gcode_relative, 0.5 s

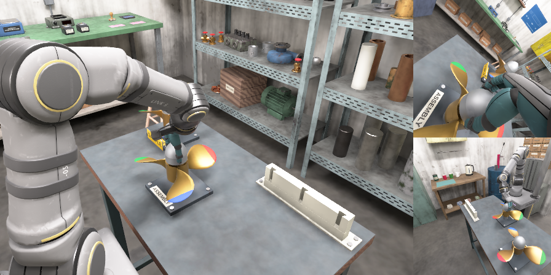R 390 226 133, 0 0 -100, 25 97 0, 50, tips 12 8 105, 19 70 105, 4 72 105. Base. Camera 64 -340 589, 51 67 -53, 79 -61 -1

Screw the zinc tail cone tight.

G91 G1 X0.2 Y0.5 Z-0.4 A0.3 B0.1 C-32.3 S35.5
